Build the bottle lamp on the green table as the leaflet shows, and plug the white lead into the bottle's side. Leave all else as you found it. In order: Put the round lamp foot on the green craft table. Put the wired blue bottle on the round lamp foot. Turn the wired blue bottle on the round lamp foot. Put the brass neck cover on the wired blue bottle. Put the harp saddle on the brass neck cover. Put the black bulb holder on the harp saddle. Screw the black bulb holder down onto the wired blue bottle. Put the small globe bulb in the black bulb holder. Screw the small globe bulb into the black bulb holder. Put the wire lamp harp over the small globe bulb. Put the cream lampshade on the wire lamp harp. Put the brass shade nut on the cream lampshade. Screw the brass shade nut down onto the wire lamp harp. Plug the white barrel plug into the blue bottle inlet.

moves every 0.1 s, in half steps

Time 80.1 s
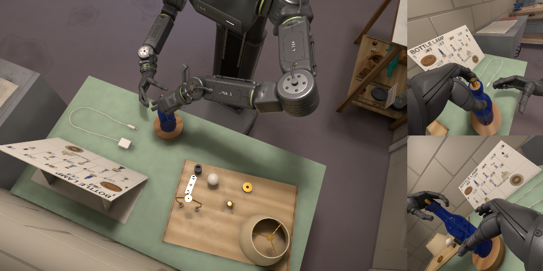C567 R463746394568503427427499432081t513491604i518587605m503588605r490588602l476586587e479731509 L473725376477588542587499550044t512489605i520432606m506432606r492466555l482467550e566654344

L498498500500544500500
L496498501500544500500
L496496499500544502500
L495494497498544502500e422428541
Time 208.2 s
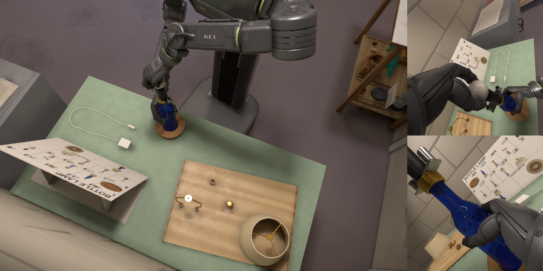C567 R475748375568503426426499432046t513507605i518566605m503566606r490568602l477576591e478736494 L472695377505600499595496530037t513488604i520438605m505439605r491464547l482465542e555620357

L498500502505626503500e545594443
L496498501505626503500
L498500500507630503500
L500500500506636501500
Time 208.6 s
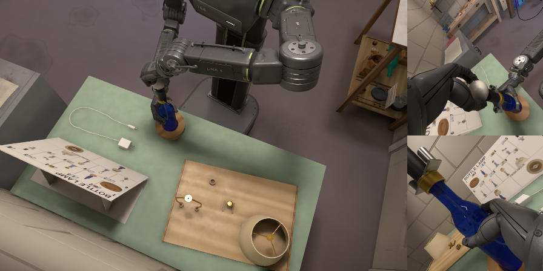C567 R475748375568503426426499432046t513508605i518566605m503566606r490568602l477576591e478736494 L471696377504600498592495460037t513488604i520438605m505439605r491464547l482465542e560636349

L501500504508640501500e441600486
L501500506508640501500e418566505
L501500506508632501500e406528519
L501500508508620499500t500482497i498510498m501507498e404484534
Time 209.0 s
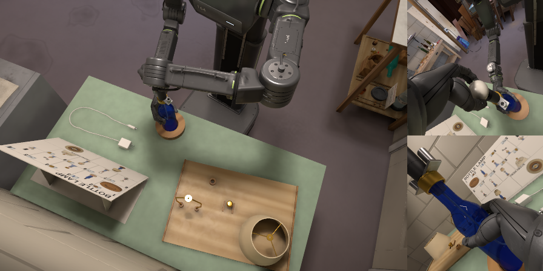C567 R476748375568504426426500432046t513508605i518566605m503566606r490568602l477576591e478736494 L471696377503600498537498407037t513488604i520438605m505439605r491464547l482465542e549649348

L501500506506590499500t500491499i499505499m500504499e422452539
L501498504504554499500t500501500i501500500m499500500
Li501499500m499499500
Rm501490497l500501500 Lt500501500i500498500m500498500
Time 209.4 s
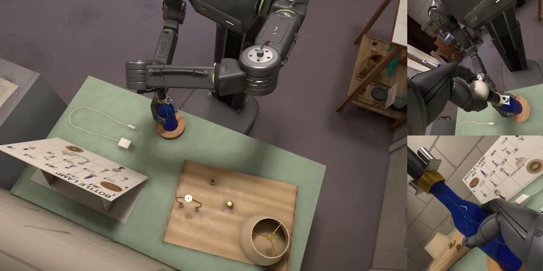C567 R475748375568503426426500432046t513508605i518566605m503566606r490568602l477576591e478736494 L471696378503600500499500400040t513490604i520437605m505438605r491464547l482465542e540643352

L502500500t500502500i500498500m500498500
Lt500503500i500497500m500497500
Lt500507500i500492500m500490500r500500501l500501501
Rl500499500 Lt499505500r500502505l500502504
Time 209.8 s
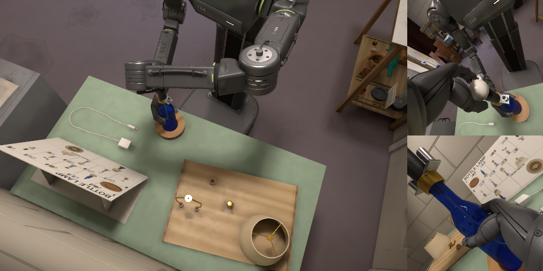C567 R475748375568503426426500432046t513508605i518566605m504566605r490568602l477577591e478736494 L471696378503600500498500400047t513493604i520432605m505433605r491464547l482465543e539643353

Lt499503500r500501504l501503504
Rl500496501 L500498502498496500500i500498500r501502504l501501505e500490502
L502498500494468499500r501502503e522478496
L502498500487434498500t500499500i500499500r500501503
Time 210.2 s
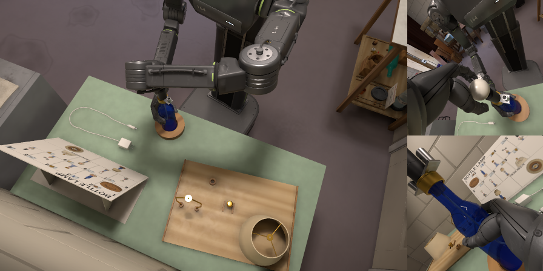C567 R475748375568503426426500432046t512508605i518566605m504566605r490568602l477574592e478736494 L471696378503600499502499400056t513496604i520427605m505426605r492467552l482467548e540641353

L504500499483400495500l500500501
L502498502480378493500l500500501
Rt499529496i499483497m500489497r500492499 L501498504480364491500r500499501l500500501
L499496506482360491500
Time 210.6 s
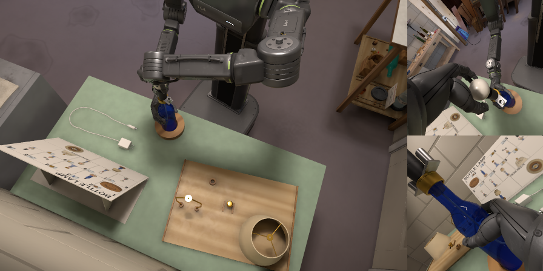C567 R475748375568503426426499432046t512508605i518566605m504566605r490568602l477574592e478736494 L472696377510599491561487422056t513495604i520427605m505426605r492467554l482467549e550631353

L497496505486358488500r500499501
L496496503489358486500r500500501e476382592
L498498500493356485500e464408590
L498498498495356483500e458442571
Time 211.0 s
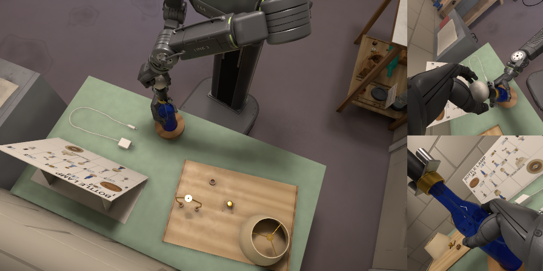C567 R475748375568503426426499432046t512508605i518566605m504566605r489568602l477574592e478736494 L472696378524597498597476491056t513495604i520427605m505426605r492466555l482467550e548612366

L497500496497356484500e459474544
L499500494501356484500e462504515
L499498494504356487500e470528489
Rt500529496 L501498494506356489500e474548468
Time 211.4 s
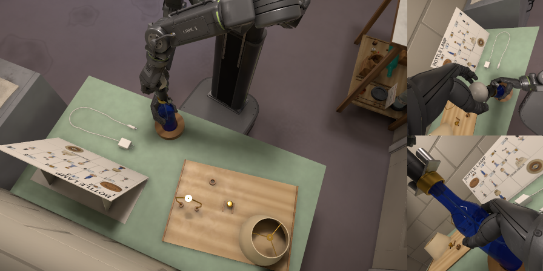C567 R475748375568503426426499432046t512508605i518566605m504566605r489568602l477574592e478736494 L472696377526594521570467563056t513495604i520427605m505426605r492466555l482467550e542610370

L505500495509356492500e479552463
L508500497511356494500
L508500499510356498500
L509500503506356501500e477492520
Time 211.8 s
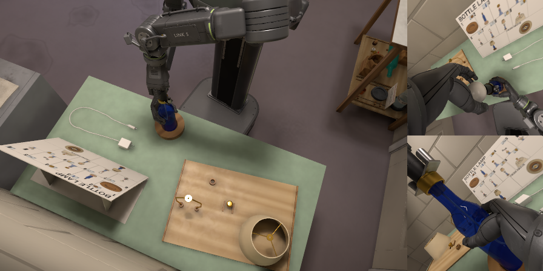C567 R475748375568503426426499432046t512508605i518566605m504566605r489568602l477574592e478736494 L472696377503592540500460592056t513495604i520427605m505426605r492466555l482467550e539616367

L509500504500356502500e474478537
L507498505496358501500t500496500i500504500m501503500e472474546
L507498505496370501500t500494500i500506500m501505500
L505498505496390501500
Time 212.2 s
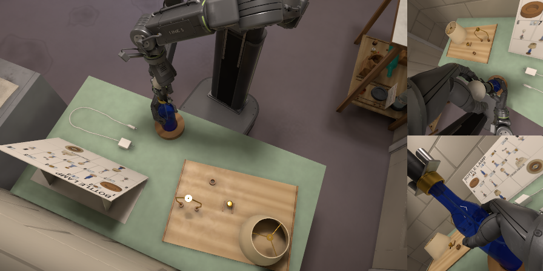C567 R475748375568503426426499432046t512508605i518566605m504566605r489568602l477574592e478736494 L472696377473592529434460564050t513492604i520430605m505429605r492466555l482467550e535612373

Rt501529496l500499500 L505498503498428500500t500495500i500506500m500505500
Lt500496500i500505500m500505500
Lt500496500i500505500m500505500
L502500502500502498500t500496500i500502500m499500500
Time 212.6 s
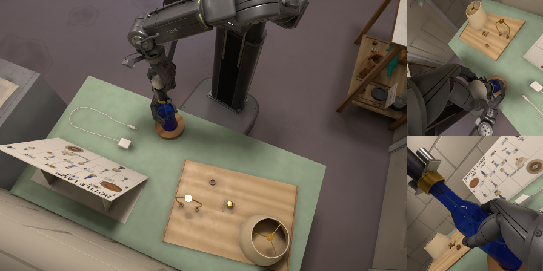C567 R475748375568503426426499432046t513508605i518566605m504566605r489568602l477574591e478736494 L472696377465592519418460541039t513487604i520436605m506434605r492466555l482467550e533611375

L502500500500532500500t500496500i500499500m500499500e502500498
L500500498502566500500t500497500i499502500m500502500
L497500496504602499500t500491499i499506499m500507499r500500498l500500499
L495500497504628499500t501485497i499510499m500510498l500500498e521516468
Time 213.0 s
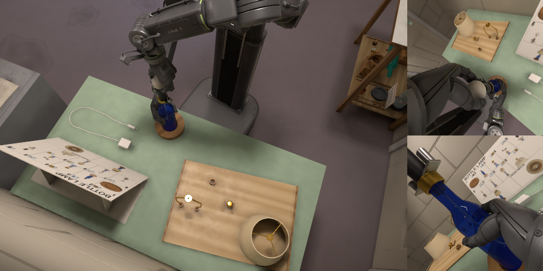C567 R475748375568503426426499432046t513508605i518566605m504566605r489568602l477574591e478736494 L472696377473592529433460563037t513485605i520436605m505434605r492466555l482467549e534612373

L495500497504642499500t501483496r500500497l501500498
L494498499504648499500t501482496i499510498m500510497l501499498
L494498501504648499500t500482496r500500498l501499498e527532458
L494498503504648501500r500500498
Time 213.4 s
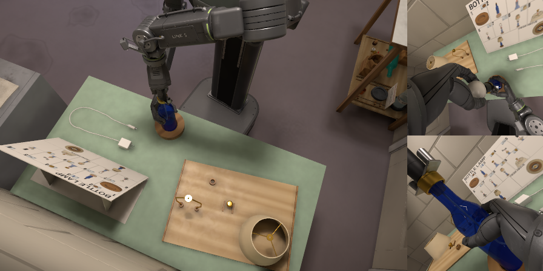C567 R475748375568503426426499432046t513508605i518566605m504566605r489568602l477574591e478736494 L471696377504591542500458591035t513484604i520438605m506436605r492466552l482466547e538616366

L495498505504650501500r500500498l500500498e521538462
L495498505504650501500
L495498505504650499500r500500498l500500498
L497500507504648499500e508552466
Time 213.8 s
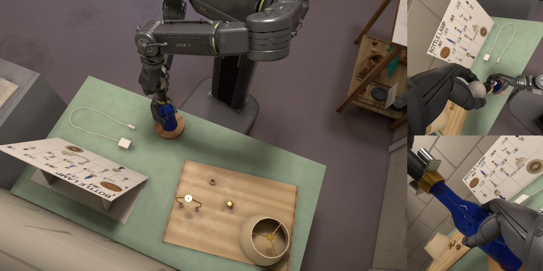C567 R475748375568503426426499432046t514508605i518567605m504566605r489568602l477574591e478736494 L471696377536589526568455558035t513484604i520438605m506436605r492467550l482466545e542624360

L499500508504648499500
L499500508506650501500r500499498l500499499e499554474
L501500508506650501500e494554479
Rl500497501 L504500509506650501500e488536490
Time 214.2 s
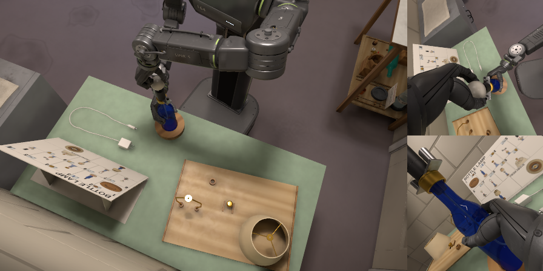C567 R475748375568503426426500432045t514508605i518567605m504566605r489568602l477574592e478736494 L471696378546589497589454495035t513484604i520438605m506436605r492466548l482465544e542632355

L506500509504650499500e484514501
Rl500499500 L506500509504650499500e480494512
L507500507506650499500m499509498r499499499l500500499e478490514
L509500504506650499500e477484518
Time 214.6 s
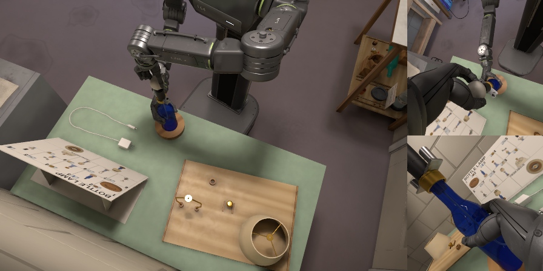C567 R475748375568503426426499432045t514508605i518567605m504566605r489568602l477573592e478736494 L472696378525589463545455423035t513484604i520438605m505436605r492465547l482465543e539633356

L509500503506650499500e478474524
Rt498529496r501492499l500499500 L508498501506650499500e477466529
L508500501506650499500e477460533
L508500499506650499500e481460532
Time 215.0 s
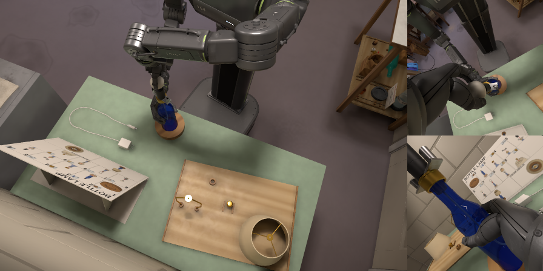C567 R475748375568503426426499432046t514508605i518566605m504566605r490568602l477572592e478736494 L472696378490591459471458414035t513485604i520438605m505436605r491465547l482465542e535628360

L508500497506650499500e485462531
L507500495506648499500e489464530
L505500495504636499500e494476521
L503500495504616499500t500486497i500506499m500507498r500499500
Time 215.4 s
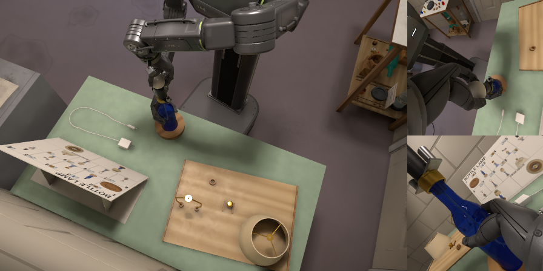C567 R475748375568503426426499432046t513508605i518566605m504566605r490568602l477573591e478736494 L472696377464592482416460463034t513485604i520438605m505436605r491465547l482465542e534622365

L504498497502580498500t500495500i500502500m500502500
L502498500t500501500i500499500m500499500r500501500
Rt498529496l501498500 Lt500501500i500499500m500499500r500501500
L500498502500506500500t500501500i500498500m500498500
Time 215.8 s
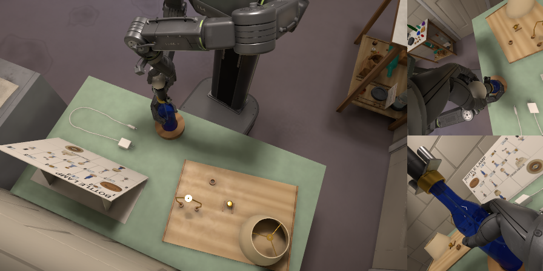C567 R475748375568503426426499432046t513508605i518566605m504566605r490568602l477573591e478736494 L472696377461592497408461494038t513487605i520437605m505435605r491465547l482465542e534623364

Lt500502500i500498500m500498500
Lt500506500i500494500m500494500r500500501l500500501
Rt499529496l500497501 L502500502t499508500i499489500m500492500r500501503l500501503
Li500491500m500494500r500499504l501503504
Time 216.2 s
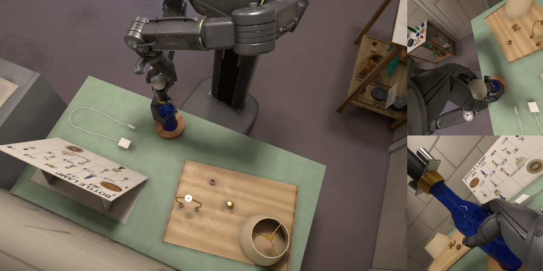C567 R475748375568503426426499432046t513508605i518566605m504566605r490568602l478572591e478736494 L472696377461592497408461495049t513491605i520430605m505429605r491466548l481465543e534623364

Li500496500r500501505l500501503
Rl500498500 L500498502500484500500l500500502e497494505
L501498504498452500500r500500502l500500501
L499498506496414501500r500500502l501500501e492488514
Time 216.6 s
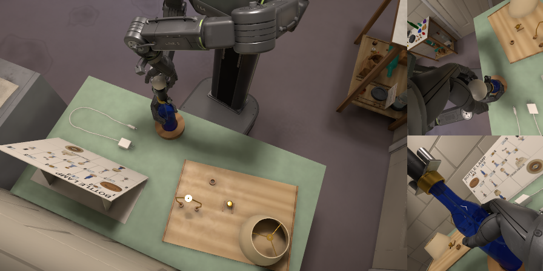C567 R475748375568503426426499432046t513508605i518566605m504566605r490568602l478572591e478736494 L472696377461592493409461487056t512495605i520426605m505427605r491466553l481467547e534622365

L499500508496384501500l501500501e493486516
L497500509496364501500r500500502l500500501e495484515
L495500507496356501500l500500501e502498500
L495500505496352501500l500500501e511516482
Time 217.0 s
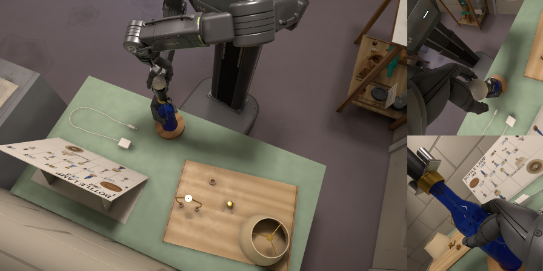C567 R475748375568503426426499432046t513508605i518566605m504566605r490568602l477572591e478736494 L471696378476591467440459431056t512495605i520426605m505426605r492466555l482467548e533620367

Rt500529496l500497501 L495500505496350501500m501500500r500500501l500500501e515524473
L494498503496350501500l500500501e521524470
L494498501494350501500e523524471
L494498501494350501500l501500501e524518475
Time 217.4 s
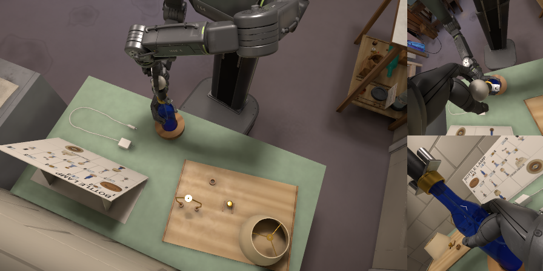C567 R475748375568503426426499432046t513508605i518566605m504566605r490568602l477572591e478736494 L471696377510590457512456411056t512495605i520426605m506427605r492466556l482467549e536623363

Rl500498500 L494500499496350503500
L495500497496350503500e521494492
L495500497496350503500e518490497
L497498494496350501500e516492497
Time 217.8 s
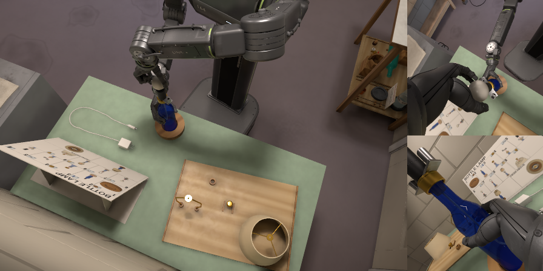C567 R475748375568503426426499432046t513508605i518566605m504566605r490568602l477572591e478736494 L471697377539589477575454452056t512495605i520426605m506427605r492466556l482467550e539623361

L499498494494350501500e514494497
L501498494494350501500e512496498
L503498493494350503500e508496499
L503498493494350503500e501490506
